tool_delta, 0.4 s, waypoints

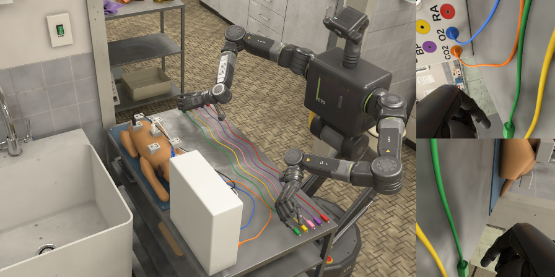R -70 1103 1706, -41 55 73, -87 2 -50, 10, tips 15 29 124, 15 64 125, 6 44 75, -10 40 66, -22 39 59. L 332 1102 1005, 43 54 -73, 87 -1 50, 10, tips 15 -29 124, 15 -64 125, 7 -44 74, -10 -40 66, -21 -39 59. Base. Camera 1141, 2 60 80, 100 -4 0

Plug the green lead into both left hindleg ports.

R516502511500500500501t500500500i500500500m500500500r500500500l501500499 L517498511501500500501t500500500i500499500m500500500r500500500l500500500 B500500500
